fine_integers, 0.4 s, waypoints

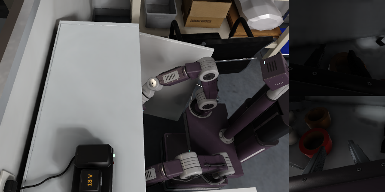R 550 -66 98, 66 41 -63, 52 -86 -1, 56. L 716 150 99, 79 -47 -39, -52 -86 0, 56. Camera 529 431 1147, -9 -51 -85, -100 4 8
55014,-6606,9763,-25415,-7010,-12127,5600,71556,14964,9907,23104,-6420,15317,5597

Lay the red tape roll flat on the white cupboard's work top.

59273,276,8259,-24137,-7859,-12800,5600,72524,14089,4887,24773,-6896,13116,5597
